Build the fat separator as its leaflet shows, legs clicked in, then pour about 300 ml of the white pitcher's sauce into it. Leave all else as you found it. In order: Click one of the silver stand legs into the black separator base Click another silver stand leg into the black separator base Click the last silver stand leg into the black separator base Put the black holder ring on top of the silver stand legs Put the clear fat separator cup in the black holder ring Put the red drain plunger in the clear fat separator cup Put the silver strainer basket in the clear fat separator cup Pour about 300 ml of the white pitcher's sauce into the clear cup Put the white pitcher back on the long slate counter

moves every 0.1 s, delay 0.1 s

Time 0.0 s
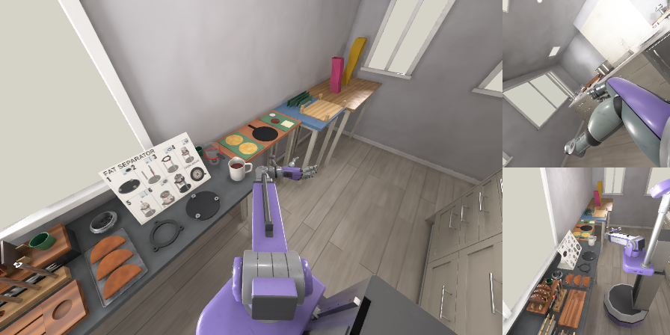C545 R572652406577500563563484424093t515490622i521603619m504605623r487605619l472601598e516653372 E453545

hold
E509501
E533502
E566504
E599506
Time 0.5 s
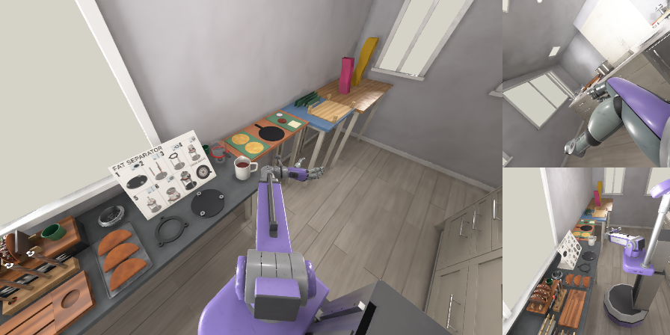C545 R579650403580500560560484421093t515490622i521603619m504605623r487605619l472601598e521651371 E460545

E622507
E632508
E626507
E604506
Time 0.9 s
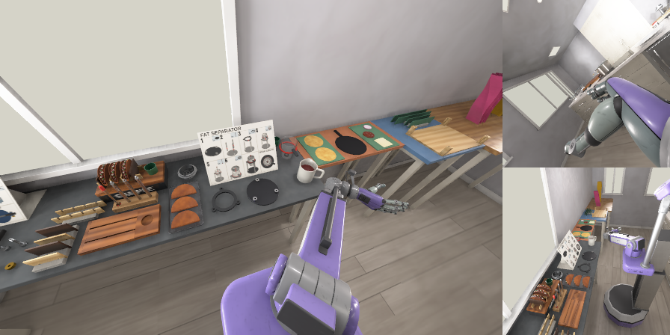C547 R645649352598500518518484403093t515490622i521603619m504605623r487605619l472601598e578650349 E491547

E570504
hold
hold
hold
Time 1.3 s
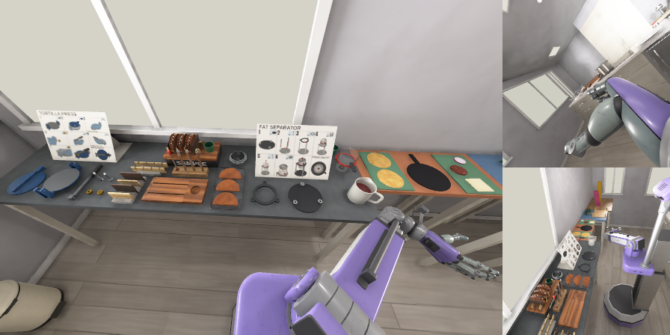C548 R682646289598500481481484403093t515490622i521603619m504605623r487605619l472601598e619647309 E505548

hold
hold
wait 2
B497503500
B490511500
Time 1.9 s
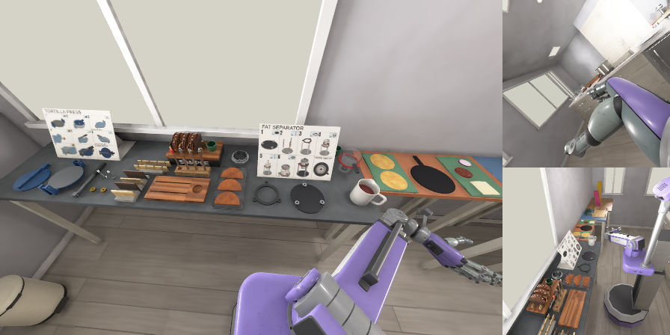C548 R682646285598500480480484403093t515490622i521603619m504605623r487605619l472601598e620647307 E505548

B480521500
B472530500
R498498498 B465537500
B461541500
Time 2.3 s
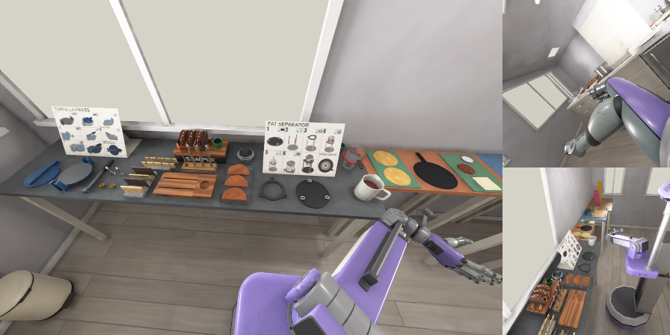C548 R679649282598500479479484404093t515490622i521603619m504605623r487605619l472601598e616650304 E505548

B461542500
B464539500
B468534500
B475526500
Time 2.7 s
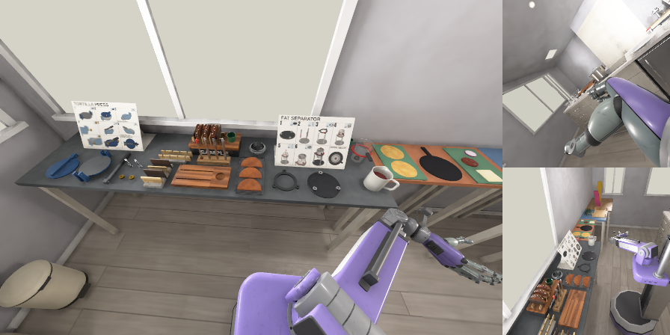C548 R683645280598500480480484403093t515490622i521603619m504605623r487605619l472601598e621646302 E505548

B485516500
hold
hold
hold
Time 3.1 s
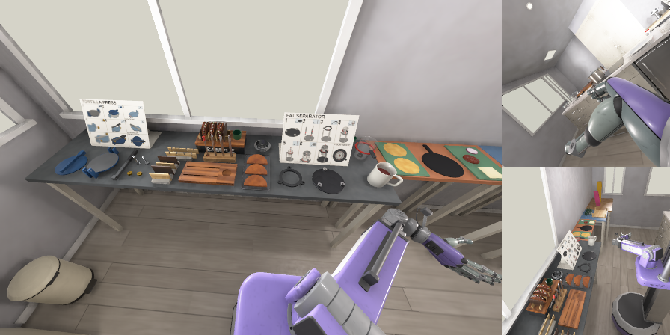C548 R685647287598500479479484403093t515490622i521603619m504605623r487605619l472602598e623648309 E505548

hold
hold
hold
Ri501500500r500490503l500497501
Ri502500500m501500500r500466500l501481506
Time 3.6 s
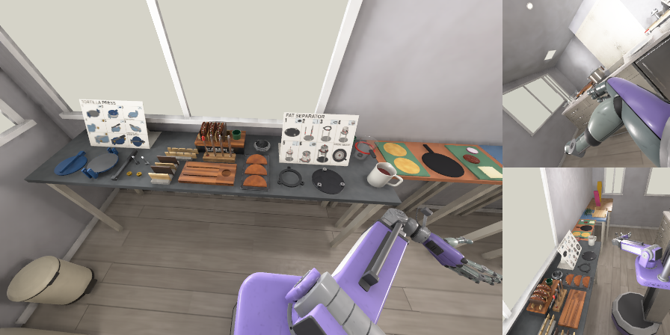C548 R681653284598500479479484404093t515490622i521603619m504605623r487605620l472601598e619654306 E505548

Rm502500500r502438482l505453501
Rm502500500r503441465l509439479
Ri501500500r504461459l509452470
Rr503485473l507476472
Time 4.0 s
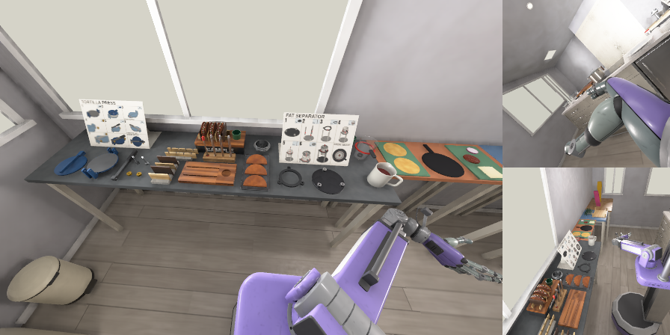C549 R684651285598500479480484403093t515490622i523603619m506605623r490540599l477546594e622651307 E505548

Rl503493486
Rt500501500m500499500r500498495l502498493
R498499509499495500500t500504500i500497501m500496500
R496497522498489500500t500508500i500494502m500492500r500500498
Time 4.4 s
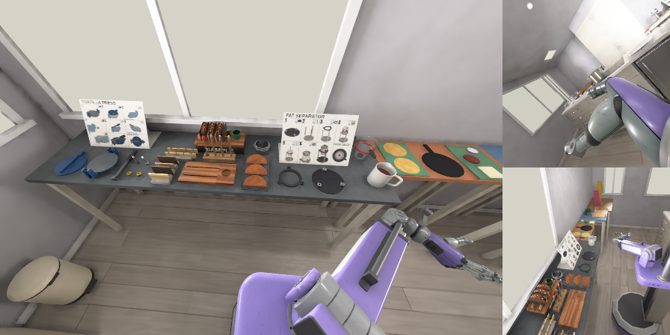C549 R684651285598500480480484403093t515491622i524603619m506605623r491531579l481532572e621651307 E505548

R495496540496482501500t500510500i500491503m500490500
R496497554495478501500t500511500i500492502m500489500
R495498565494475501500t500511500i500491502m500489500
R493498571494473500500t500511500i500491501m500489500
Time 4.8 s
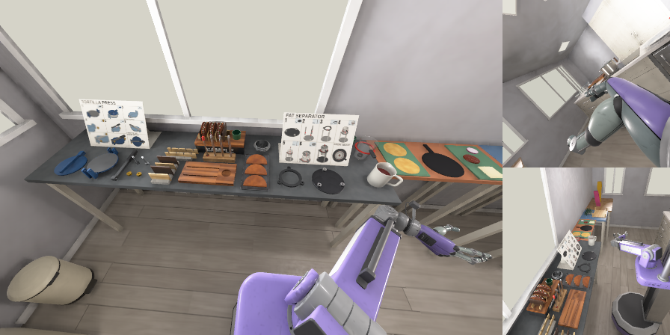C549 R683649304600500505505478402076t515502622i524594622m506593623r492532578l482532571e613651313 E505548

R489497571494473500500t500510500i500491501m500489500
R484497571493474500500t500507500m500495500
R479496570493474500500t500506500i500494500m500495500
R474496570493474500500
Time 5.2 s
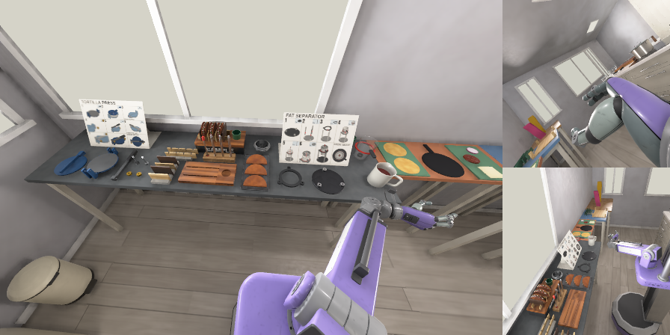C549 R678648334592503539538470412055t515513622i524584623m506582623r492532578l482532571e605651320 E505548

R470496567494475500500t500498500i500496500
R466496566493476499500t500499500
R463495562493476499500t500498500m500499500
R459495560493476499500t500505499i500496500m500496499r500499498l501500499
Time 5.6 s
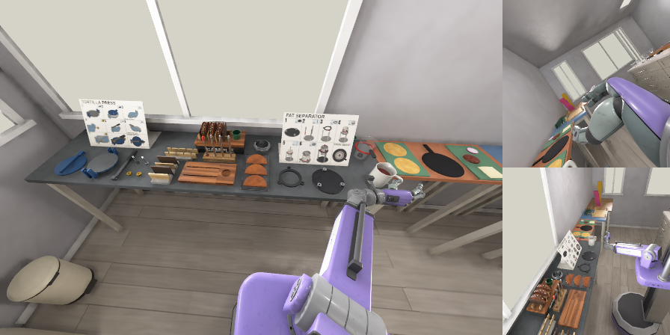C549 R667651362574507567564463433050t515514622i524580623m506579623r492532578l482532571e599653326 E505548

R455495558494476499500t500501500i500499500m501500500r499500500l501500500
R452495556493477499500i500501500m500501500r499500500
R449494554493477498500t500499500i500502500r500500501
R447494550493477497500i500501500
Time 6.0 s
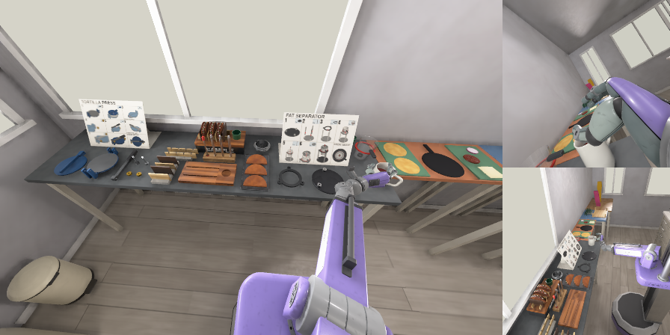C549 R648649385550513586581457460048t515516622i524579623m506579623r491531578l482532570e590651331 E505548

R443494547493477497500
R441494544492478497500r500500499
R438494541492478497500
R437494538492478497500
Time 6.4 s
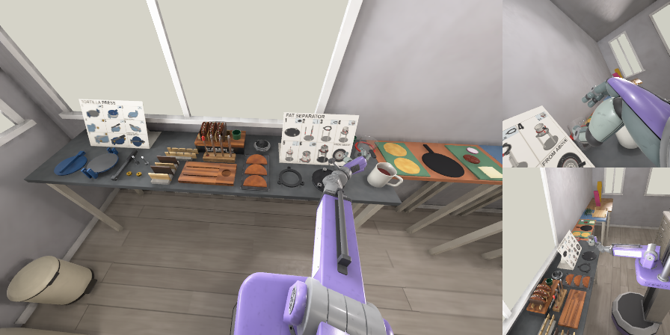C549 R624647404524521595586451490048t515516622i524579623m506579623r491531578l482532570e580647336 E505548

R434493534492477496500
R433494530492478495500
R430493526491478494500
R428494523491478494500
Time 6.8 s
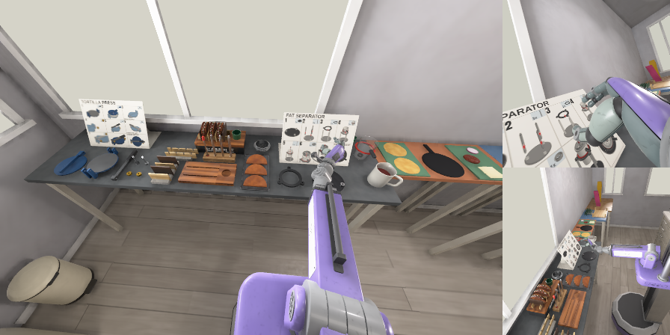C549 R596646418497532595582446520049t515516622i524579623m506579623r491531578l482532570e570642340 E505548

R428494520490477494500
R427494518490477493500
R428494520490478491500
R428495523490479491500
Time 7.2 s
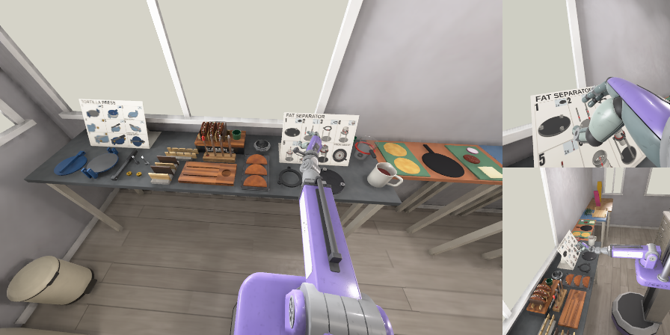C549 R566645425474546585565444550049t515516622i524579623m506579623r491531578l482532570e560636344 E505548

R427495525488479490500
R425496524487479489500
R424495522487479487500
R422496520487479486500
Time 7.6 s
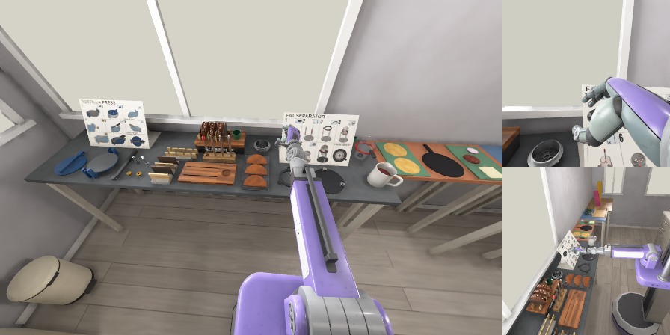C549 R537645434461563567539446575049t515516622i524579623m506579623r491531578l482532570e547628356 E505548

R422496517485479484500
R424497514484479483500
R425497510482480480500
R427497507481481478500
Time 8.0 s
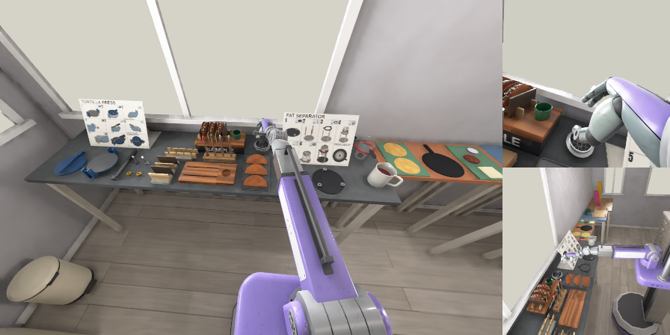C549 R505645439463584540504459591049t515516622i524579623m506579623r491531578l482532570e528615372 E505548

R431497503481483477500
R437497500481485477500
R450497497483489479500
R464497495487493483500
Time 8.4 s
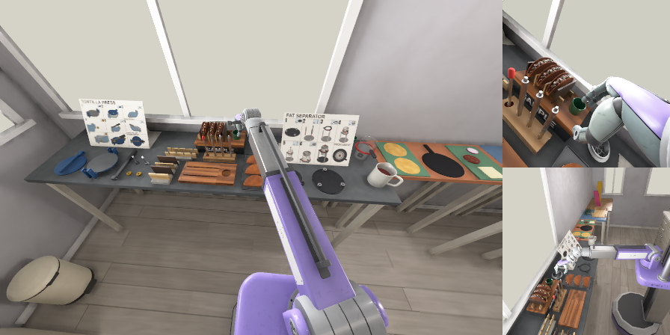C549 R479645439488599510474487596049t515516622i524579623m506579623r491531578l482532570e502602386 E505548

R480498496492496490500
hold
R500498499
hold
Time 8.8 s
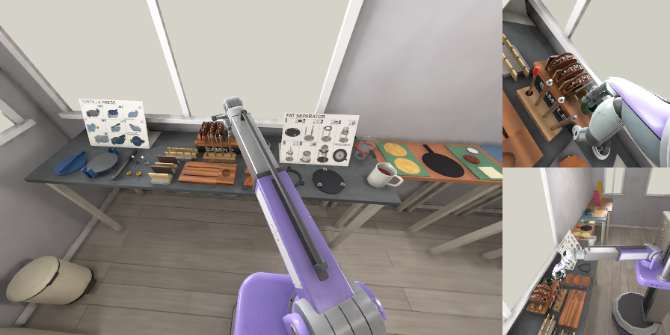C549 R472645438500600500469500595049t515516622i524579623m506579623r491531578l482532570e494599389 E505548

hold
hold
hold
R502498498
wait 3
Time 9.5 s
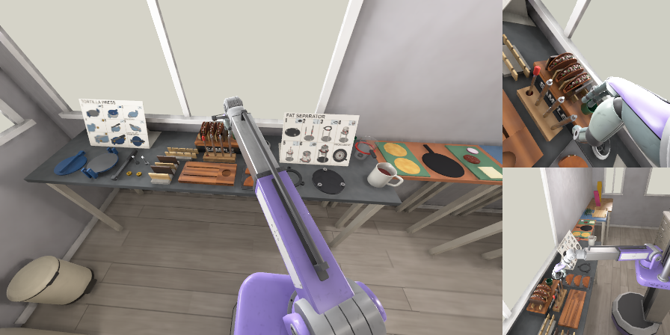C549 R473645437500600500469500595049t515516622i524579623m506579623r491531578l482532570e494599389 E505548

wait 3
R499510498500499500500t500503500i500497500m500497500
R497521497500499499500t500506500i500494500m500493500
R498528497t500510500i500491500m500490500
R500529498t500509500i500489500m500489500
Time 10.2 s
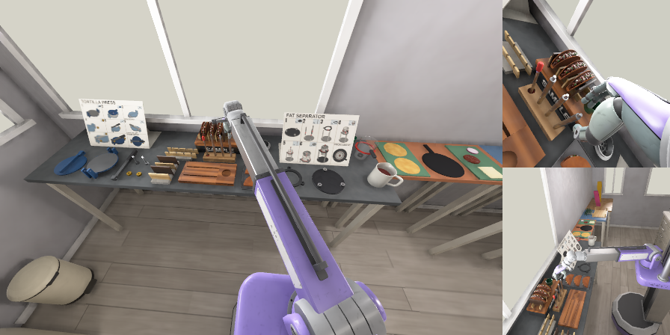C549 R471652437501600500468500595038t515521622i524574623m506573623r491531578l482532570e493605389 E505548

R501529499t500508500i500489500m500489500
R501529499t500508500i500489499m500489500
R501528499t500510500i500493499m500495500
R501527499t500510500i500495499m500495500
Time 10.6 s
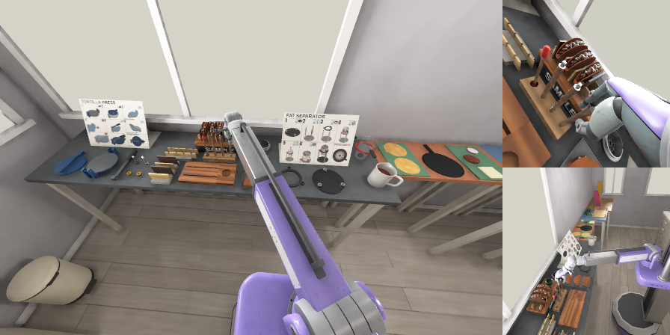C549 R472664437501600500468500595015t515531622i524561622m506561623r491531578l482532570e493615388 E505548

R501522498t500504500
R501516499t500503500
R501509499t500498500m501500500
hold
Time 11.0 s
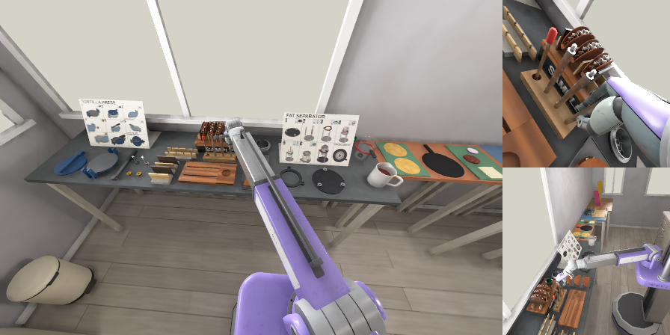C549 R472672437501600500468500595009t515535622i524559622m506559623r491531578l482532570e493622388 E505548

Rm500501500
Rt500502500i500504501m500498500
Rt500508497i499501500m499496498r500499498l500500499
Rt501512496i499499500m500493498r500499496l501499496
Rt500507498i500499500m500496498l502499496
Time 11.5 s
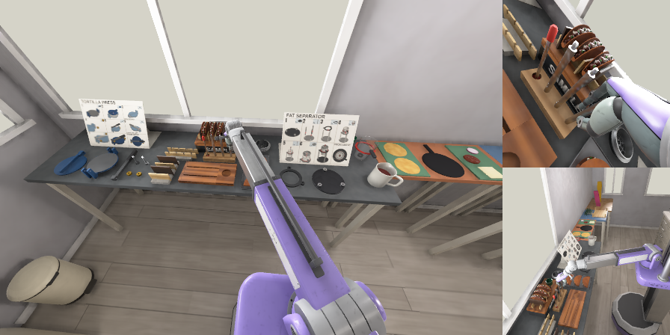C549 R472672437501600500468500595008t515536622i523561622m506558623r491531578l482532570e493622388 E505548

Rr500499496l502499496
Rt500506498m499496498r500499496l502500496
Rt500507498i500499500m499495498r500499496l501499496
Rt500508497i499498499m499494498r500499496l501499496
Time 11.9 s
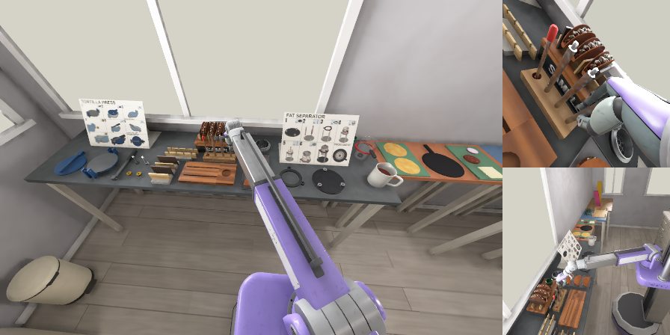C549 R472672437501600500468500595008t515537622i524560622m506558623r492530573l483531564e493622388 E505548

Rt500509497r500499496l501500497
Ri500498500m500494498r500499496l501500497
Rt500510496i500497499m500493497r500499496
Ri500497500r500499496l500500498
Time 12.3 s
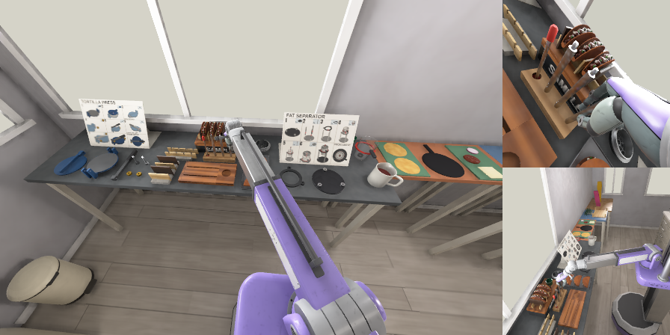C549 R472672437501600500468500595006t516537622i523559622m506558623r492529569l484530560e493622388 E505548

R501495499t500509497i500499500r500500496
R501487499t500507498m500494498l500501499
R506480497l500501500
R515477494500501500500t499506498m500495498r500501498l500501501
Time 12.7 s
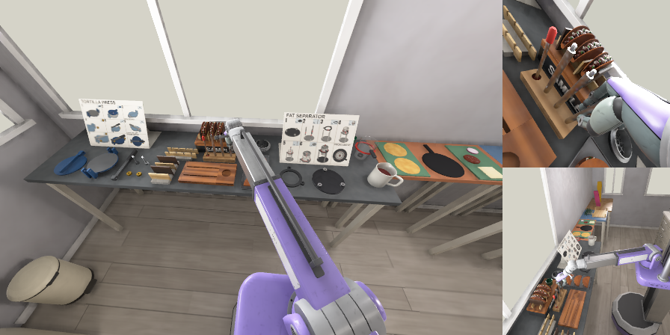C549 R472669437501600500468500595006t516537622i524559622m506558623r492528566l483531557e494619388 E505548

R528477490500502500500i499500500r500501499l501500503
R542478485500503500500r500501500
R551483482500504500500
R555488481500505500500t499507498i500499500
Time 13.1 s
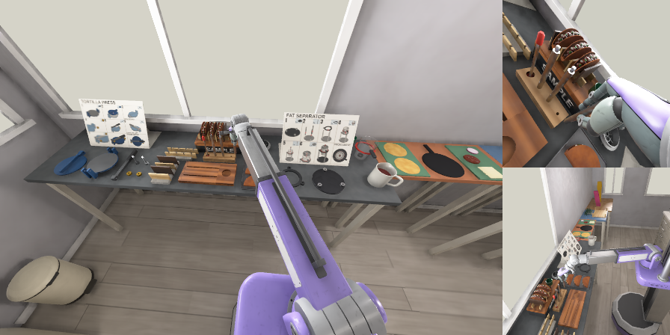C549 R485661433501600500471500596007t516537622i523559622m506558623r492529567l483531559e507612382 E505548

R556494480500505500500m500494497r499500498l500500501
R556497480499506500500
R556499480499506500500r499500497
R556500480500506500500r500500497l501500500
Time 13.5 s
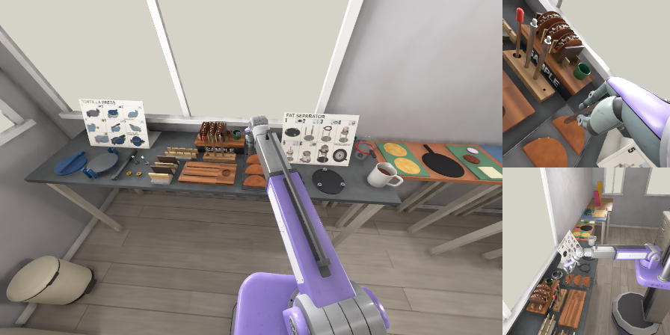C549 R507659425500600500478500598006t515537622i523559622m506558623r492529567l483531559e524611374 E505548

R556500480500507499500
R557501480500507499500
R557502480499507499500
R557503480499507500500
